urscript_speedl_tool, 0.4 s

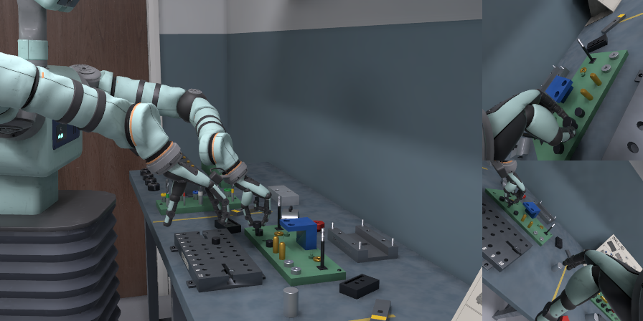R -85 314 1008, 0 100 0, 98 0 22, 81, tips 13 -10 103, 18 89 104, 3 90 105. L 37 425 1342, 0 100 0, -100 0 -1, 7, tips 13 -25 104, 14 -52 105, 6 -37 54. Base. Camera 500, 0 20 98, 100 1 0

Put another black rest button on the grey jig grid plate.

speedl(in_tool([-0.001, 0.000, 0.000, 0.00, 0.00, 0.00]), a=5) # right
rq_move(0) # right
set_thumb([0.000, 0.000, 0.000]) # right
set_index([0.000, 0.000, 0.000]) # right
set_middle([0.000, 0.000, 0.000]) # right
speedl(in_tool([0.181, 0.123, -0.020, 0.00, 0.00, 0.00]), a=5) # left
rq_move(255) # left
set_thumb([0.000, 0.000, 0.000]) # left
set_index([0.000, 0.000, 0.000]) # left
set_middle([0.000, -0.003, -0.004]) # left
set_base([0.000, 0.000, 0.000])
